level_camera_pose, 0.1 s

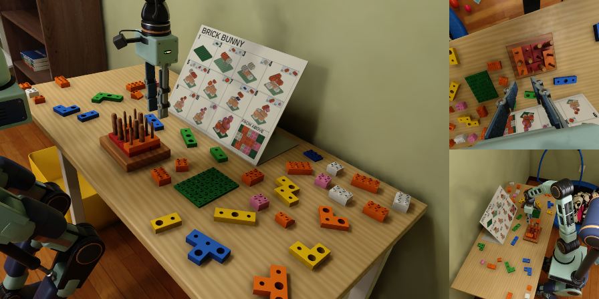R -140 394 811, -1 100 0, -65 -1 76, 37. Base. Camera 539, 4 53 85, 100 -7 0
R465599453499600500435499576037 B500500500

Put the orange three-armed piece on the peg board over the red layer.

B500497500
